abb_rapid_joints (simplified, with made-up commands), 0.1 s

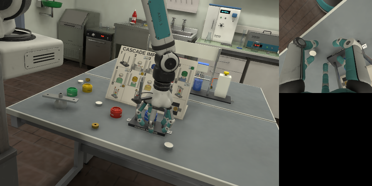R joints 49 47 110 1 24 -58, 378 -361 85, 0 1 -100, 99 14 0, 73, tips 0 -45 146, 42 -13 146, 26 36 146, -26 36 147, -42 -14 146. Torso joints 812. Base. Camera -356 -601 522, 85 37 -38, 45 -88 14
MoveAbsJ [48.9,46.9,109.7,1.1,23.5,-57.8], v10, fine, tool0;
g_MoveTo 73.2;
Set_thumb [0.0,-44.5,146.1];
Set_index [42.4,-13.5,146.4];
Set_middle [26.2,36.4,146.5];
Set_ring [-26.0,36.0,146.5];
Set_little [-42.3,-13.9,146.4];
Set_torso [812.1];
Set_base [0.0,0.0,0.0];

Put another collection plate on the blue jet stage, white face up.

MoveAbsJ [51.7,52.1,101.5,0.4,26.4,-59.7], v400, fine, tool0;
g_MoveTo 73.5;
Set_thumb [0.0,-44.6,146.1];
Set_index [42.1,-14.1,146.3];
Set_middle [26.6,36.7,146.1];
Set_ring [-25.9,36.2,146.2];
Set_little [-42.1,-14.3,146.3];
